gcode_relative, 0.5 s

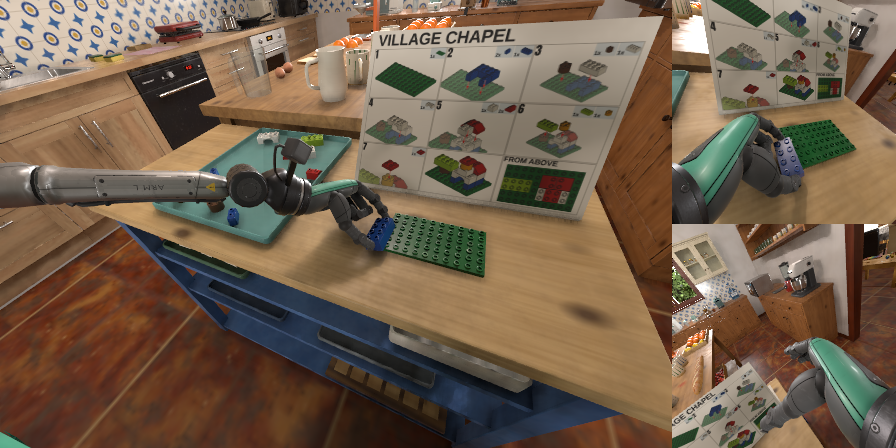R 466 -318 426, 72 43 -54, 50 -86 -1, 96, tips 15 -12 123, 21 106 124, 4 106 125, -13 107 122, -28 104 102. L 531 62 29, -18 -72 -67, -97 24 0, 38, tips 15 -11 124, 15 -83 125, 7 -45 63, -10 -43 56, -22 -42 51. Base. Head 16 26. Camera 229 25 336, 68 25 -69, 26 -96 -9

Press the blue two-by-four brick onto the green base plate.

T2 G91 G1 X0.4 Y-9.7 Z24.5 A3.3 B-0.7 C13.0 S23.2
